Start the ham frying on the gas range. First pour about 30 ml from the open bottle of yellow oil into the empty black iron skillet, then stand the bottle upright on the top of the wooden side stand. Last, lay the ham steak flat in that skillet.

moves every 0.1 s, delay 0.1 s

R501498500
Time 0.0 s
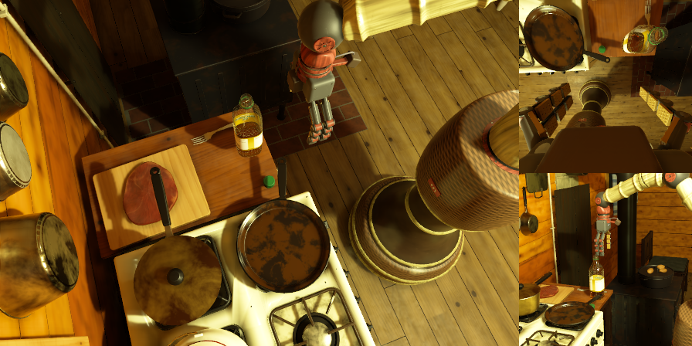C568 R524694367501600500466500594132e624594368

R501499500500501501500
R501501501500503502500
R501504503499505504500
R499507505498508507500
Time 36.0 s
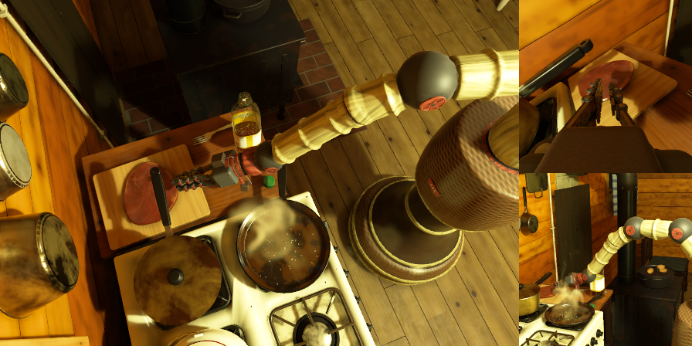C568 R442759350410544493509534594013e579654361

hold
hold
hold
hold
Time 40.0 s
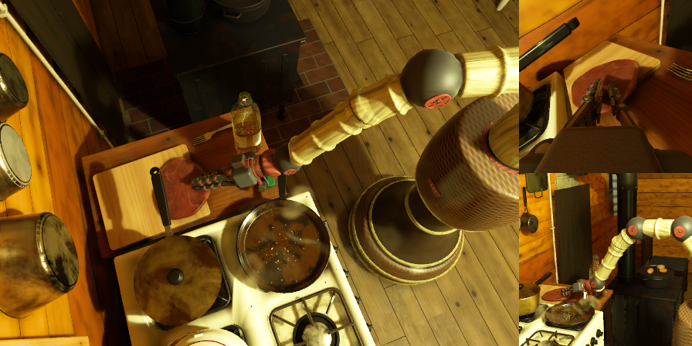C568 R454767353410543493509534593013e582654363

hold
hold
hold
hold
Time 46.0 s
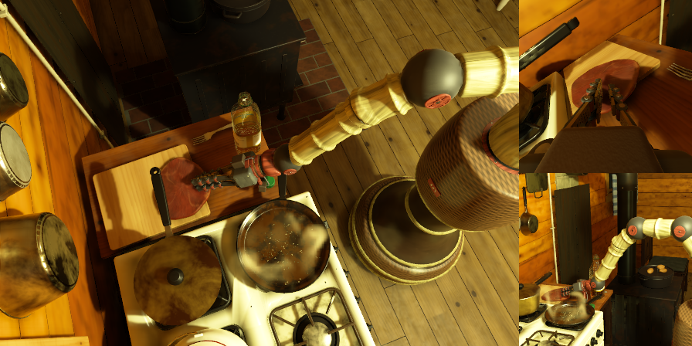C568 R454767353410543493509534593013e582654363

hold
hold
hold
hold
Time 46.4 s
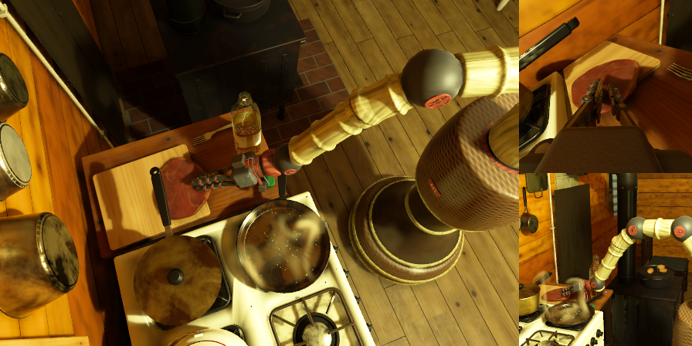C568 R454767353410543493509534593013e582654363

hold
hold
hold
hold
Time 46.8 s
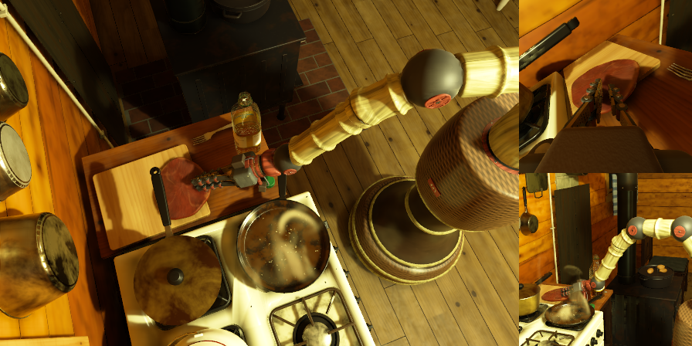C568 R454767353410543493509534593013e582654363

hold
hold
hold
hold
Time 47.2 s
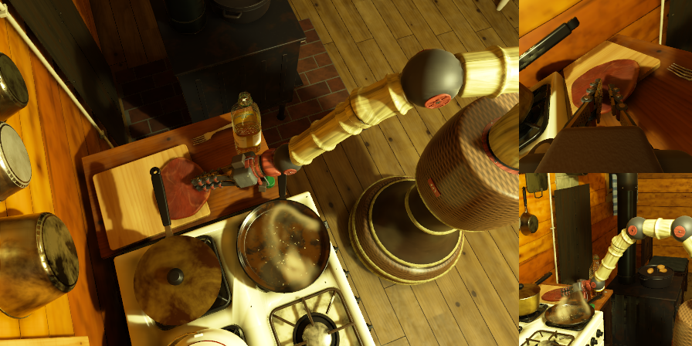C568 R454767353410543493509534593013e582654363

hold
hold
hold
hold
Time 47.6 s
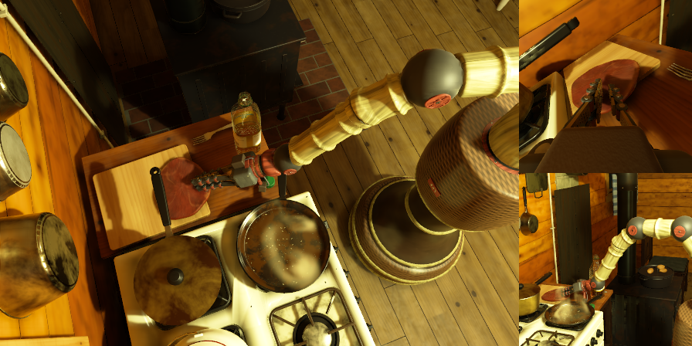C568 R454767353410543493509534593013e582654363

hold
hold
hold
hold
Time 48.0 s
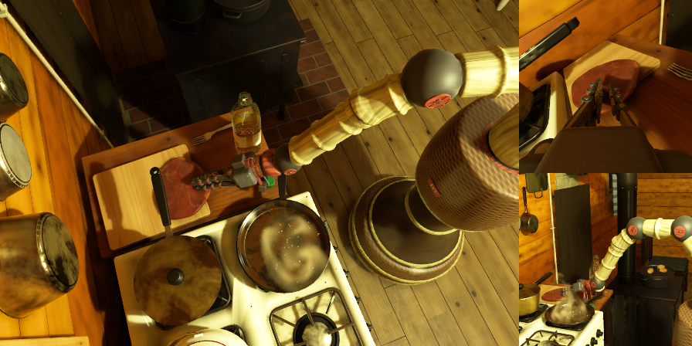C568 R454767353410543493509534593013e582654363

hold
hold
hold
hold
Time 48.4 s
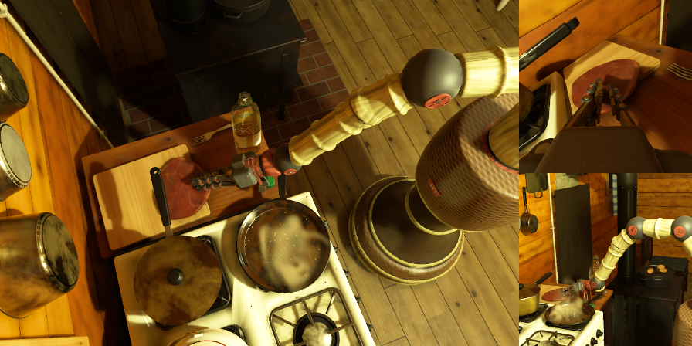C568 R454767353410543493509534593013e582654363

hold
R505503501
R508503501
R511502501
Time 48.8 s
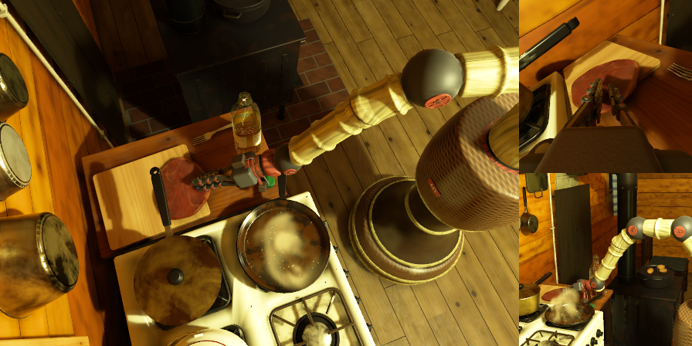C568 R455767353410543493509534594013e582654363

R512499501499501497500
R512494501496503494522
R514490499490506492500
R515487497485508492500
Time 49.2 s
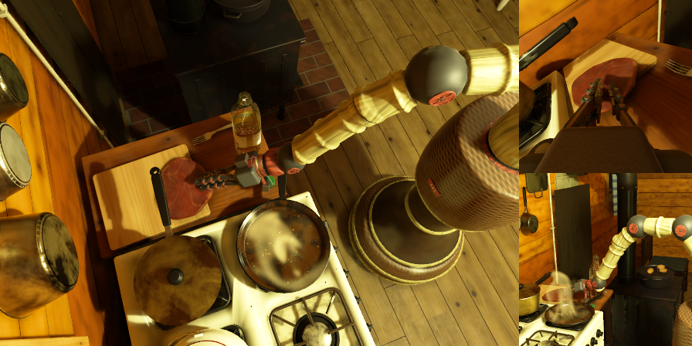C568 R458766354411546494512536592013e583650363

R514489494481511492500
R513493492478513493500
R512495491477514493500
R512497492477514493500
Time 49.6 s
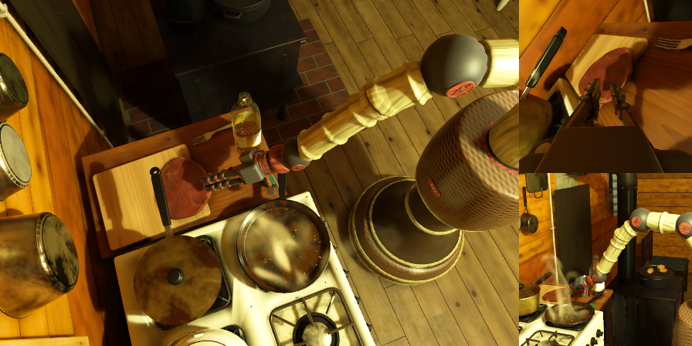C568 R463763352416554494531557576025e587643362

R509498494477514495500
R508503498477514497500
R505508503477515498500
R501510506478516500500
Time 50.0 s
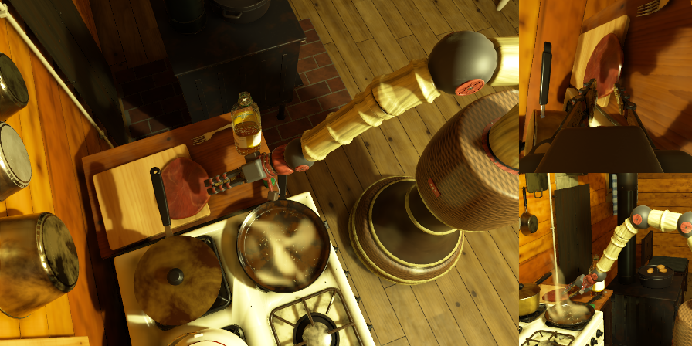C568 R468764349419558492550576541036e588641361

R498511506480515502500
R496511504482512504500
R491507502488507506500
R488505501494503508500
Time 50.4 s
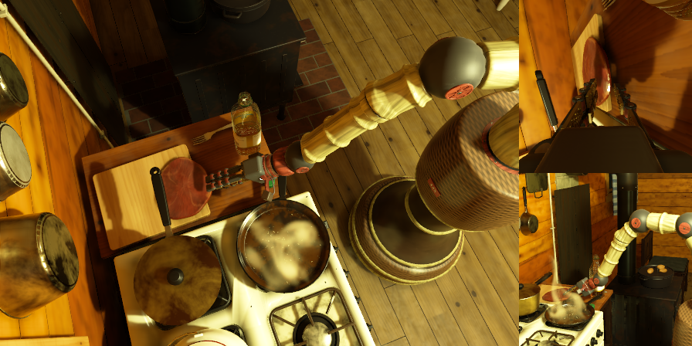C568 R466769351416553493553585507036e585647362

R484501499498501507500
R485500498500500505500
R487497498500500504500
R493498499500500503473
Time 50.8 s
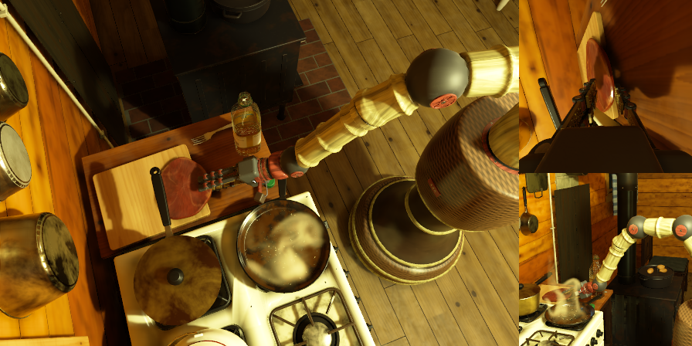C568 R460770351412546492546589504036e583653361

R497498500
hold
hold
hold
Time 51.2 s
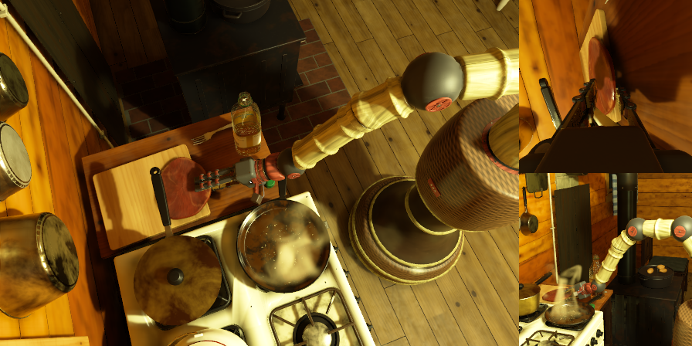C568 R457770351410544492544590504036e582655361

hold
hold
hold
hold
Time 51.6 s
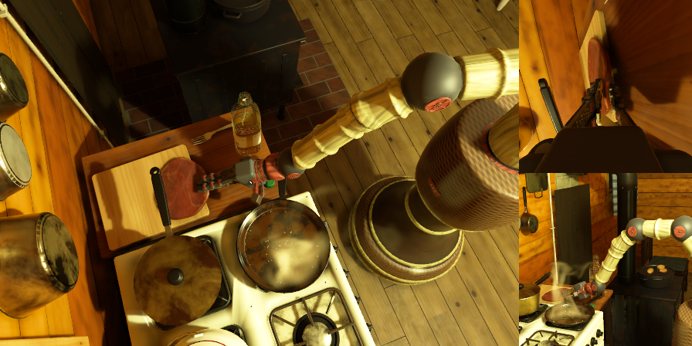C568 R457770351410544492544590504011e582655361

hold
hold
R502498500
R503498500
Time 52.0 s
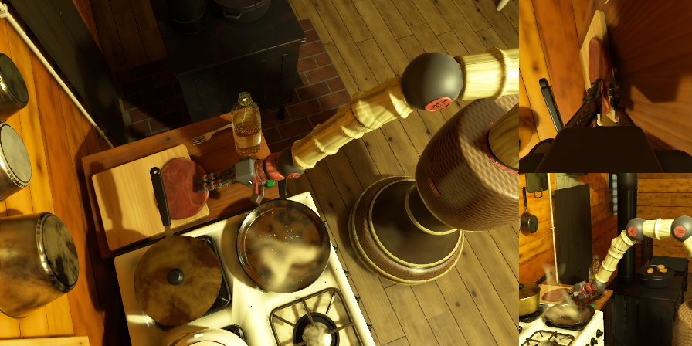C568 R457770351410544492544590504010e582655361

R503499500
R504500500
R504500500
R504499500
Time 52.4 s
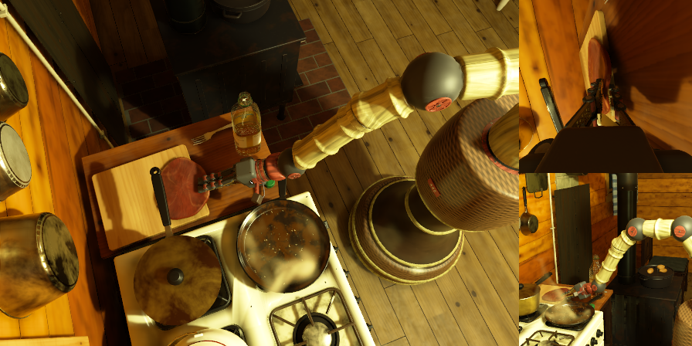C568 R458771351410544492544590504010e582655361

hold
hold
hold
hold
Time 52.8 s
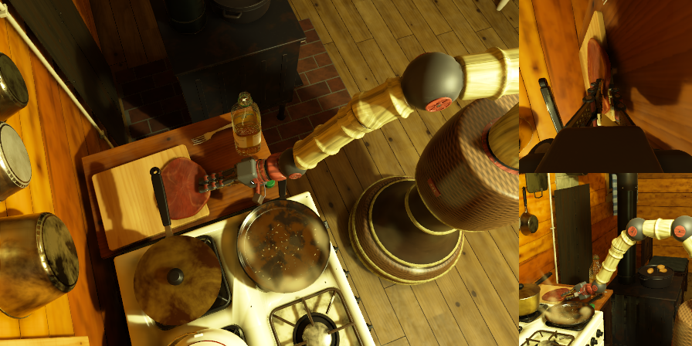C568 R458771351410544492543590504010e582655361

hold
hold
hold
hold
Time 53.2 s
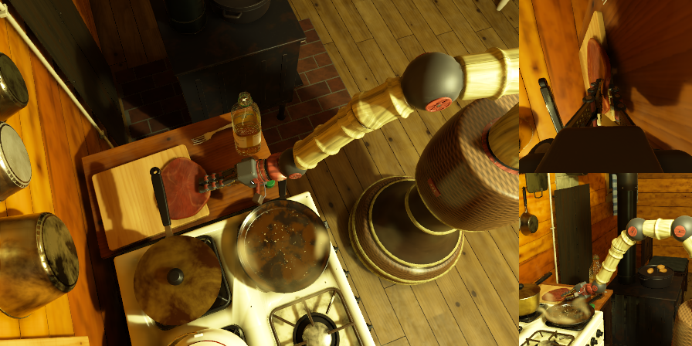C568 R458771351410544492543590504010e582655361

hold
hold
hold
hold
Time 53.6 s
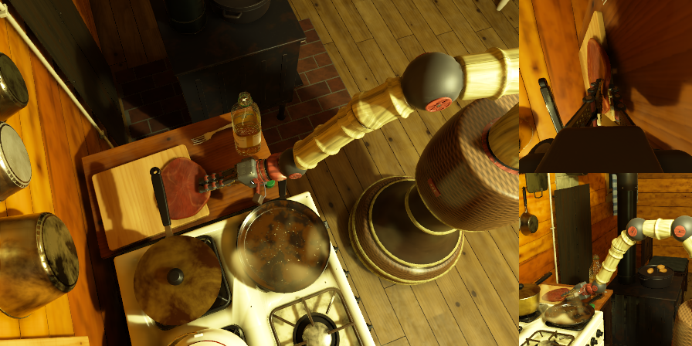C568 R458771351410544492543590504010e582655361

hold
hold
hold
hold
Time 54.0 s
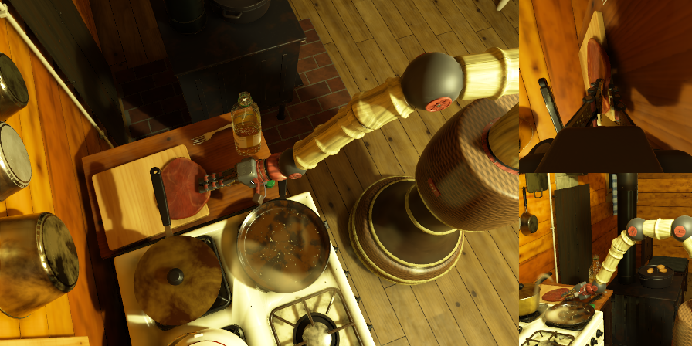C568 R458771351410544492543590504010e582655361

hold
hold
hold
hold
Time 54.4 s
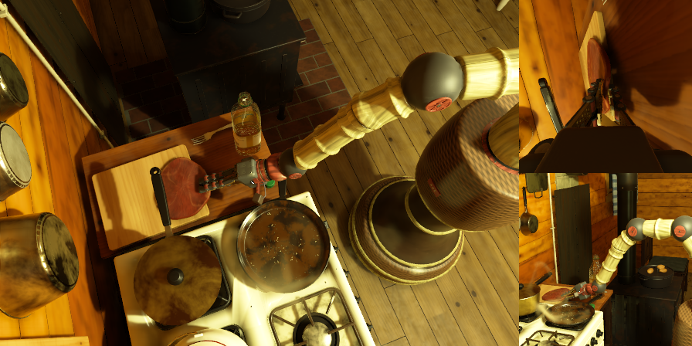C568 R458771351410544492543590504010e582655361

hold
hold
hold
hold
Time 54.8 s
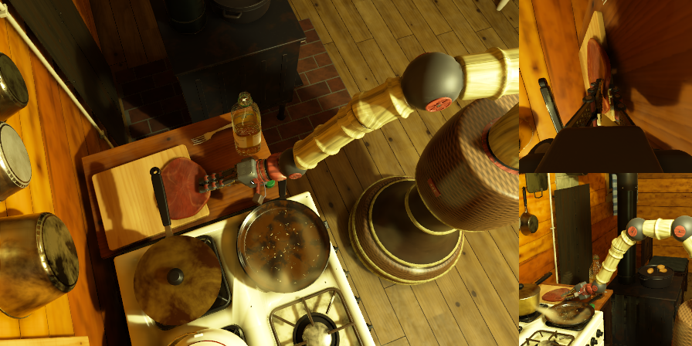C568 R458771351410544492543590504010e582655361

hold
hold
hold
hold
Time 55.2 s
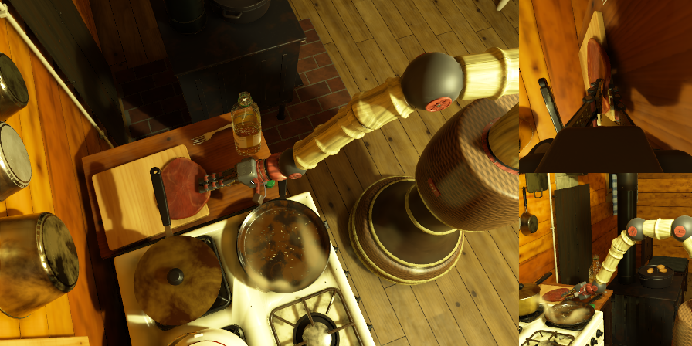C568 R458771351410544492543590504010e582655361

hold
hold
hold
hold
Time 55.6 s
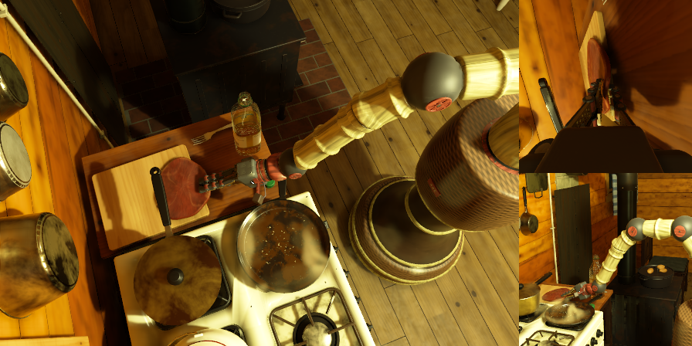C568 R458771351410544492543590504010e582655361

hold
hold
hold
hold
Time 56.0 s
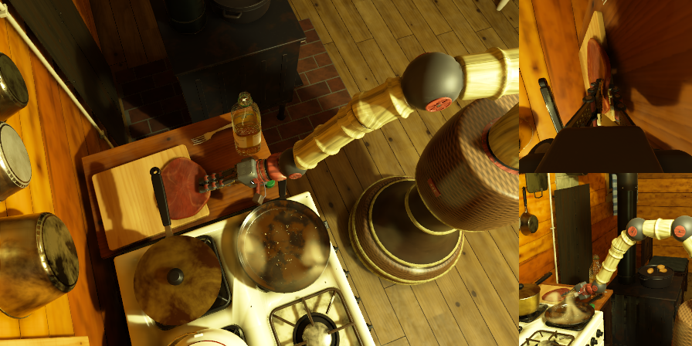C568 R458771351410544492543590504010e582655361

hold
hold
hold
hold
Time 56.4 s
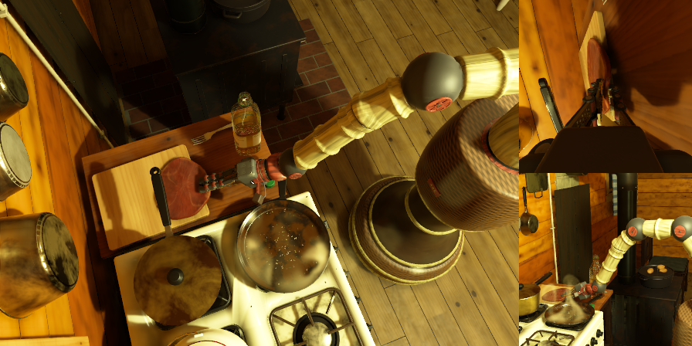C568 R458771351410544492543590504010e582655361

hold
hold
hold
R502494500
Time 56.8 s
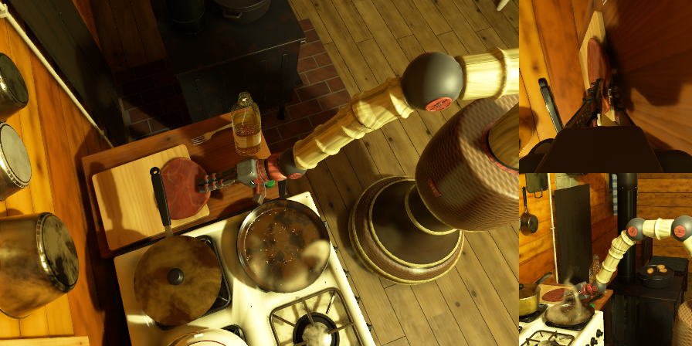C568 R458771351410544492543590504010e582655361

R503488500
R505479500
R506472500
R506464500500500501500
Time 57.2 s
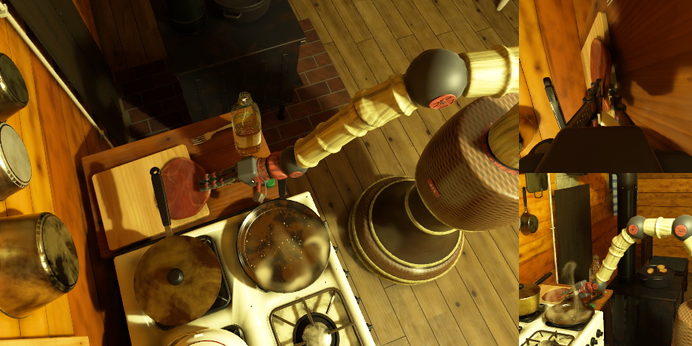C568 R459767351410544492544590504010e584651362

R506460500
R507456499500500502500
R508455498
R509456495500499502500
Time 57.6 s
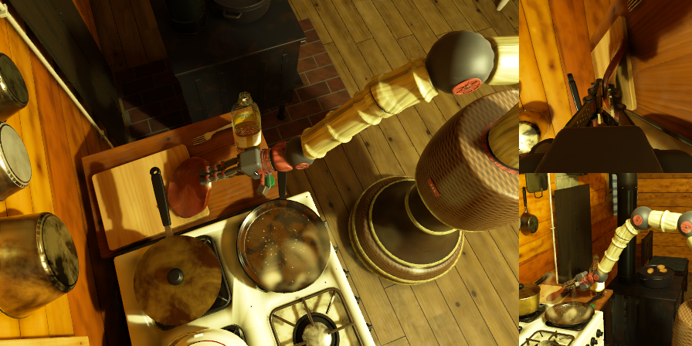C568 R462750351410542492542591504009e592636362

R509454493500499502500
R510453492500499502500
R511453492499499503500
R511458493499499503500
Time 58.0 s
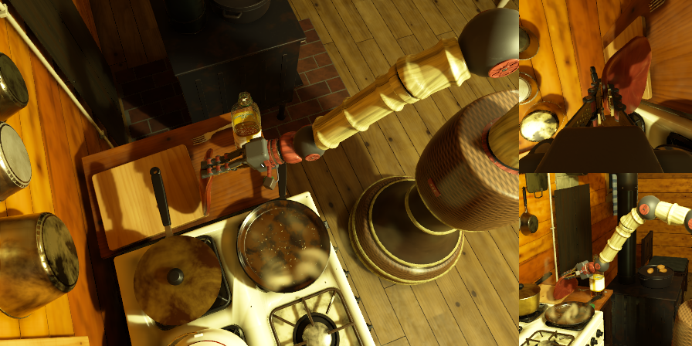C568 R466731348409540491540592504009e601624362

R509464494500499502500
R505473495500499502500
R503483497
R503492499
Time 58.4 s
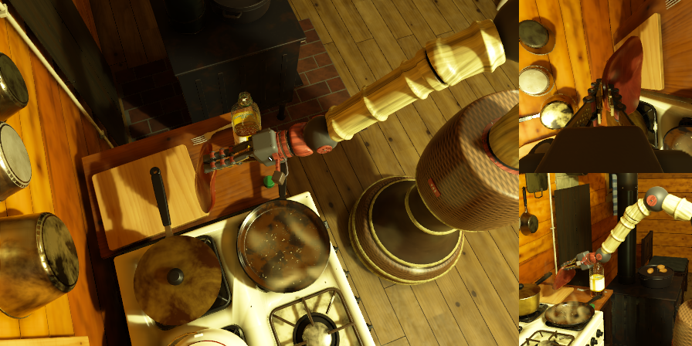C568 R469719346408538490538593504009e607618361

hold
hold
hold
hold
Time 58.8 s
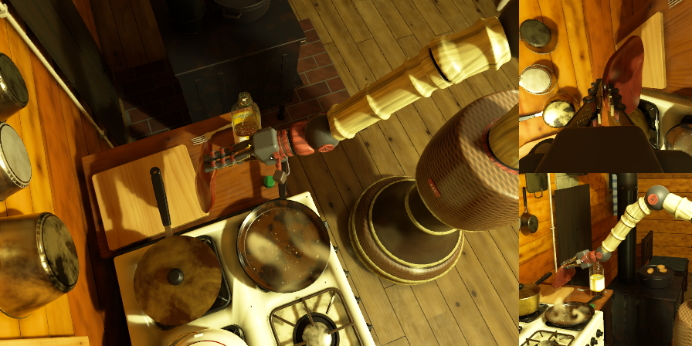C568 R469718346408538490538593504009e608617362

hold
hold
hold
hold
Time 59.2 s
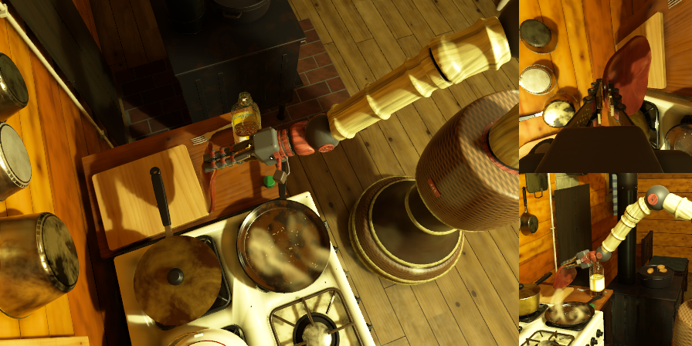C568 R469718346408538490538593504009e608617362

hold
hold
hold
hold
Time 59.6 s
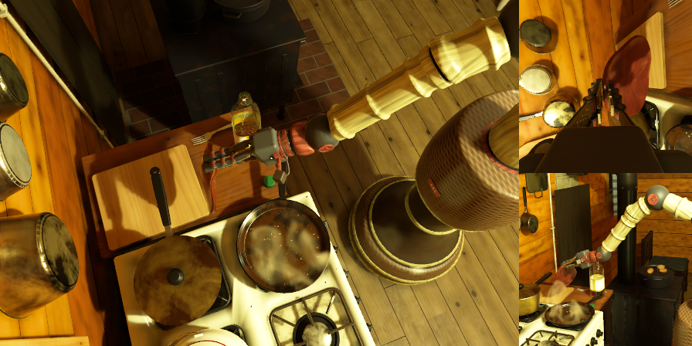C568 R469718346408538490538593504009e608617362

hold
hold
hold
hold
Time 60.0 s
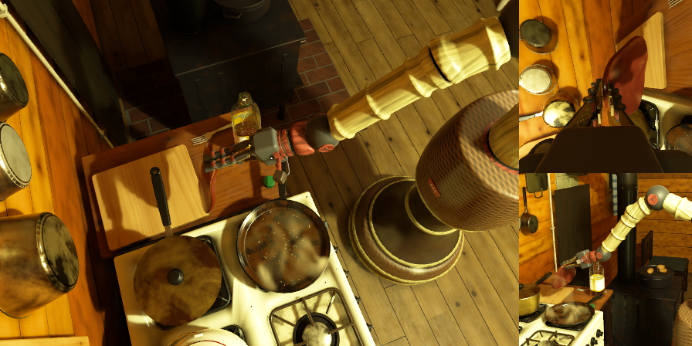C568 R469718346408538490538593504009e608617362

hold
hold
hold
hold
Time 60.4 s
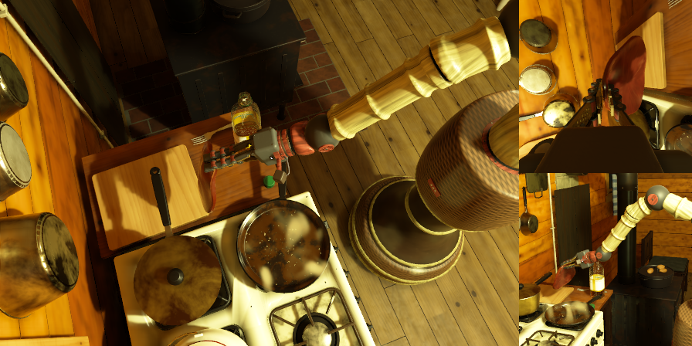C568 R469718346408538490538593504009e608617362

hold
hold
hold
hold
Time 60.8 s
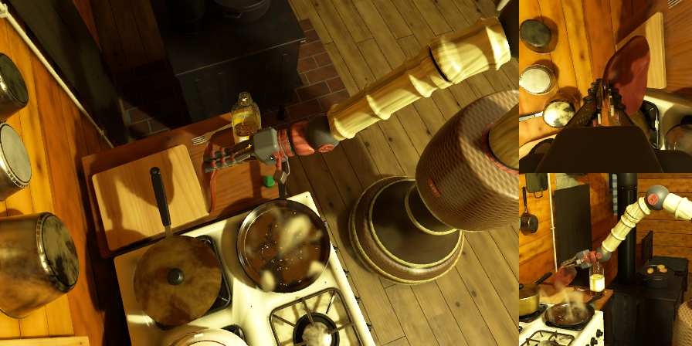C568 R469718346408538490538593504009e608617362

hold
hold
hold
hold
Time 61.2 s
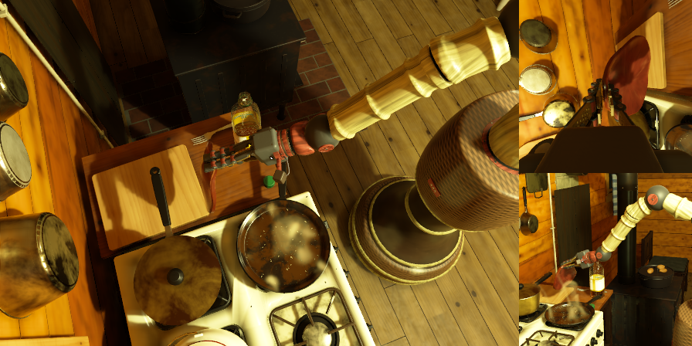C568 R469718346408538490538593504009e608617362

hold
hold
hold
hold
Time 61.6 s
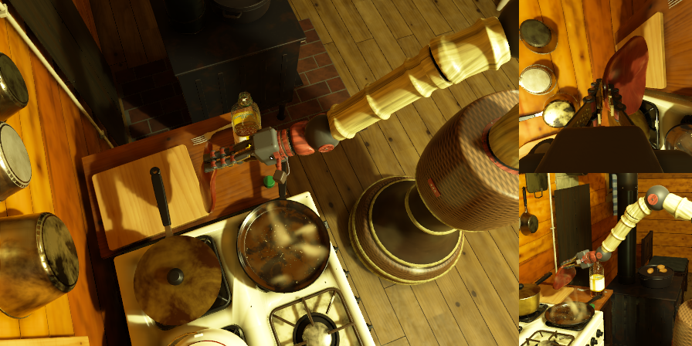C568 R469718346408538490538593504009e608617362

hold
hold
hold
hold
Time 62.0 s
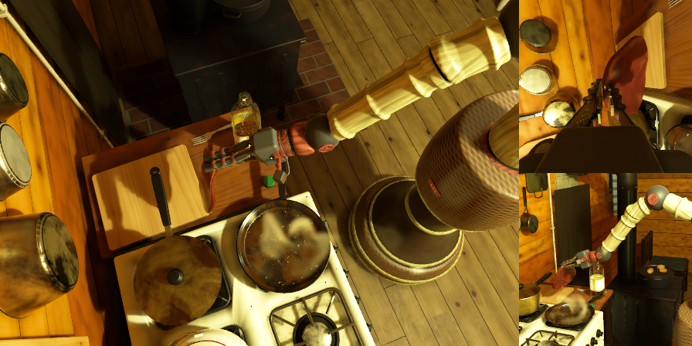C568 R469718346408538490538593504009e608617362

hold
hold
hold
hold
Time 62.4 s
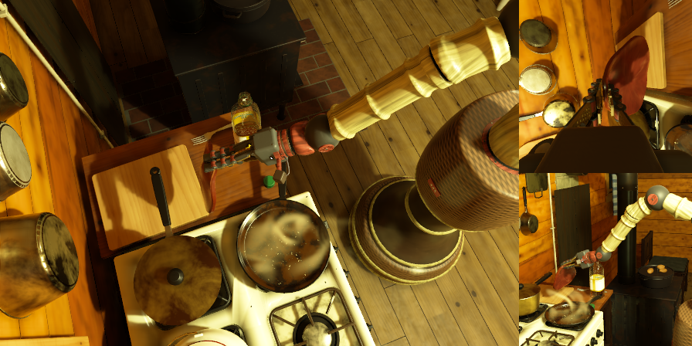C568 R469718346408538490538593504009e608617362

hold
hold
hold
hold
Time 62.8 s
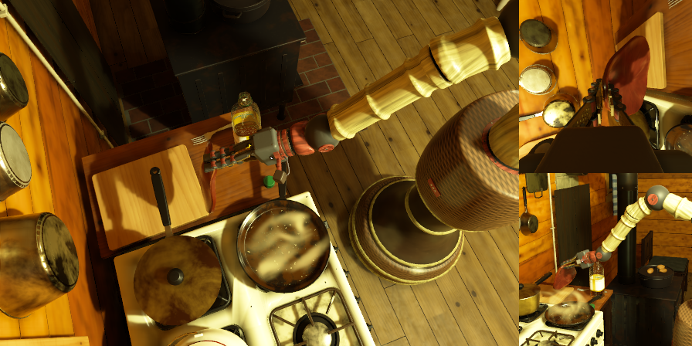C568 R469718346408538490538593504009e608617362

hold
hold
hold
hold
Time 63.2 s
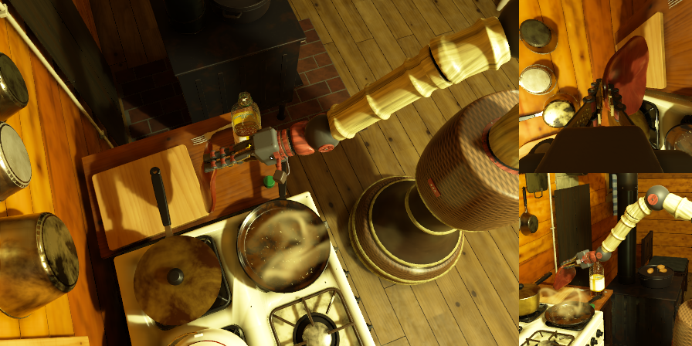C568 R469718346408538490538593504009e608617362

hold
hold
hold
hold
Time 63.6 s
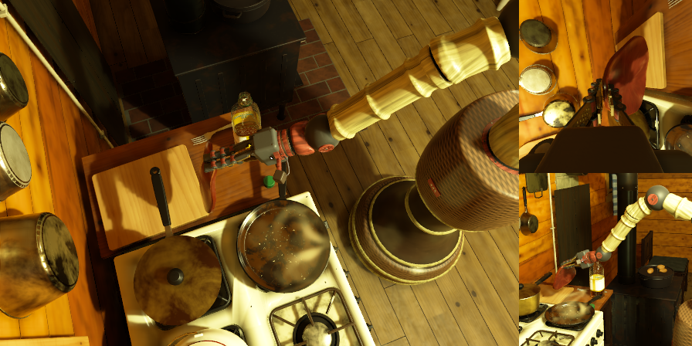C568 R469718346408538490538593504009e608617362

hold
hold
hold
R504497496500499501500
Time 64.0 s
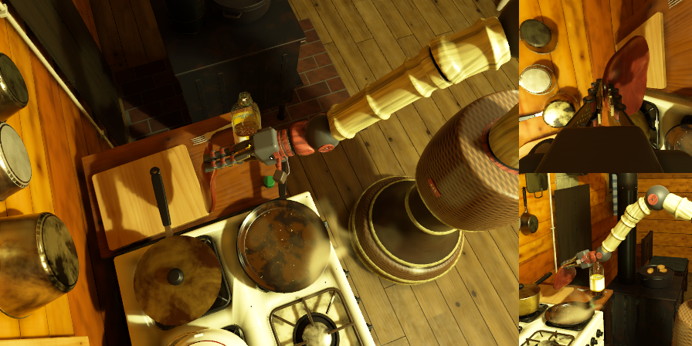C568 R469718346408538490538593504009e608617362

R508496492
R514494486500498500500
R519493480500497499500
R526492474500496499500
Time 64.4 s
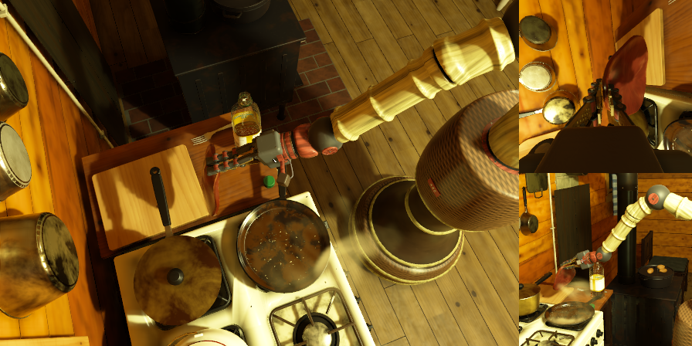C568 R473717341408538487538592505009e611615360

R530492469500495499500
R531491465500494499500
R529492463501493499500
R527494462501493498500
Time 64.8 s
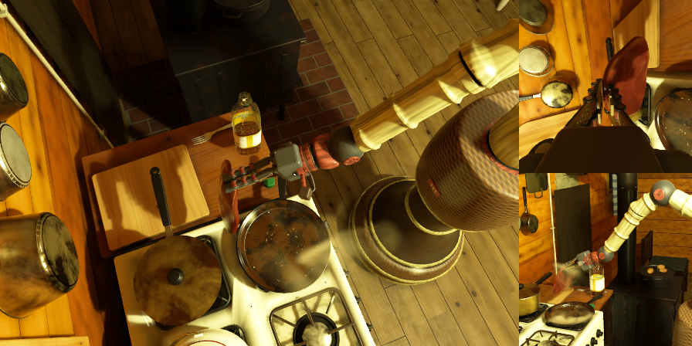C568 R485714328410540481539592508009e619610356

R525496462500493498500
R523498462500493498500
R521500463500493498500
R518504467500494498500
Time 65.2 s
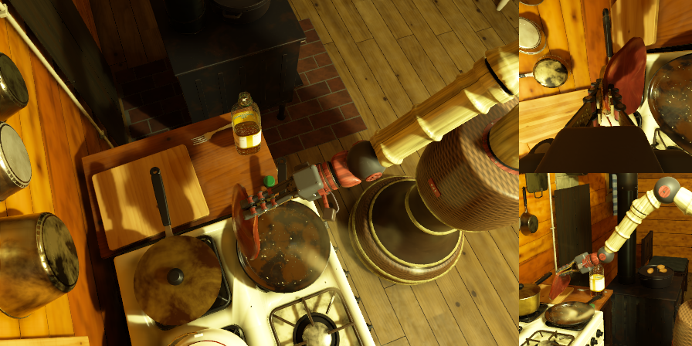C568 R494714313413543474541590513009e623608353

R515509473501495497500
R511515482501496496500
R509519490501497496500
R511523498502498495500
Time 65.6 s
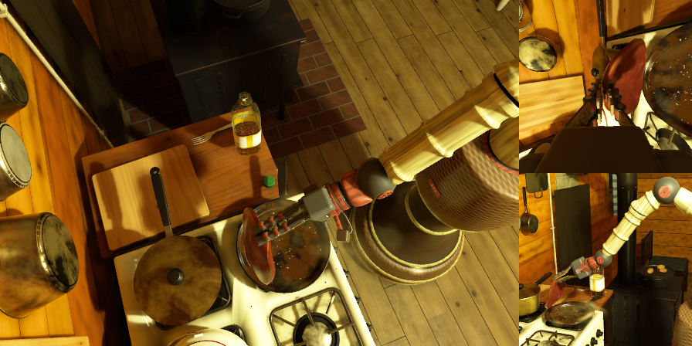C568 R500718301418547469544588517009e624608349

R514524504502499494500
R519522508502500493500
R523521510503500493500
R525520511503500493500
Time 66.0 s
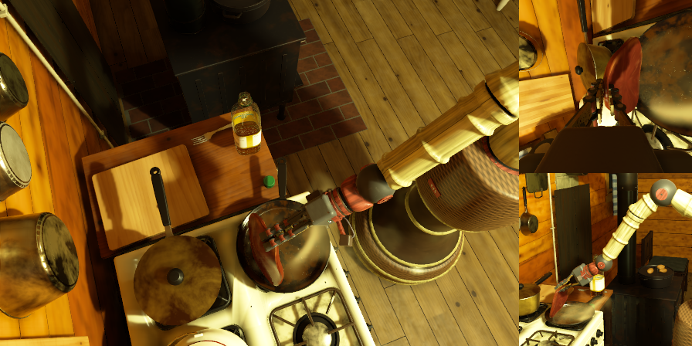C568 R507730302423557470553582521009e623610348

R525522511503500493500
R522522510502500493500
R520521509502500493500
R518520509502500494500
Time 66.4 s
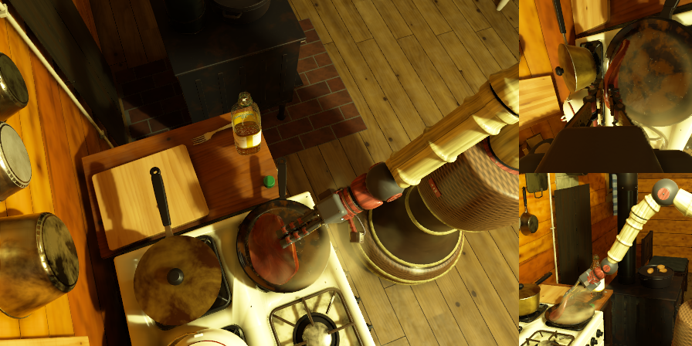C568 R517740306430565472561576524009e623610348

R516520508502500495500
R513518506502500496500
R510516504502500496500
R507513503501500497500
